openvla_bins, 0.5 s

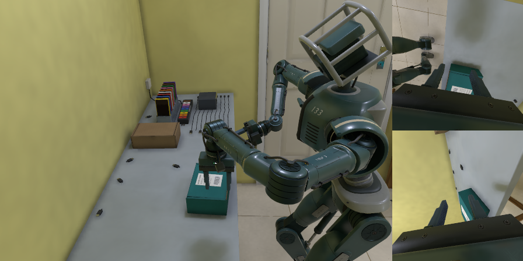R 169 50 1473, -92 40 -3, 34 80 49, 50. L 73 183 1087, 7 88 48, -99 -2 17, 60. Base. Camera 874, -7 -88 -48

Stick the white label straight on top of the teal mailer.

done
